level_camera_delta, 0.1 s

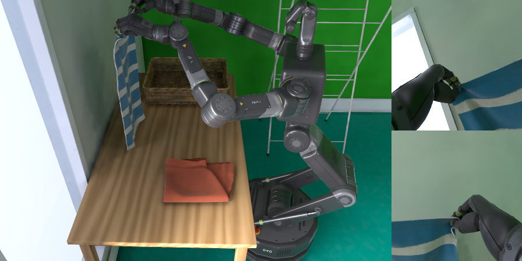R -271 479 1417, -83 41 -39, -56 -71 44, 0, tips 16 38 125, 22 50 126, 2 47 124, -13 47 122, -27 49 110. L -274 478 1188, -83 49 25, 52 85 6, 0, tips 15 -47 120, 20 -62 126, 4 -59 126, -12 -52 122, -28 -54 109. Base. Camera 1080, 0 62 78, 100 0 0

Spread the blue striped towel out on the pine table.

R543519504501497496500t504535482i497479490m502493496l500500500 L542519503498502495500t505480489i500520492m501510495r500500500 B500500500
